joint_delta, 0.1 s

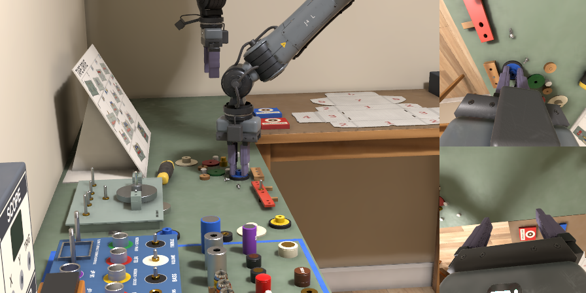R joints 19 60 -86 123 -40 -56 -60, 138 -223 179, 1 3 -100, 6 -100 -2, 94. L joints -39 8 -14 91 4 -52 83, 106 209 21, 0 0 -100, 94 -33 0, 17. Torso joints 715. Base. Camera 267 1793 526, -7 -96 -27, -100 8 -2

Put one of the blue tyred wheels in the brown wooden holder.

L500500500500500500500514
